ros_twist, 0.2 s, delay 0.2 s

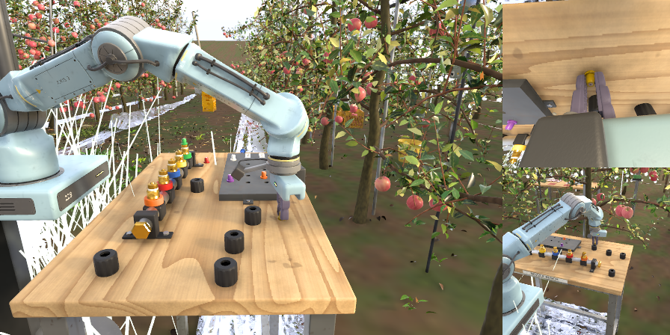R 711 -188 867, 0 0 -100, 18 -98 0, 12. Camera 638 -800 1155, 1 95 -30, 100 -1 0

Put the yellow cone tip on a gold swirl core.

twist: {linear: {x: -0.149, y: 0.139, z: 0.077}, angular: {x: 0.00, y: 0.00, z: 0.00}}
gripper: {position: 0.008}
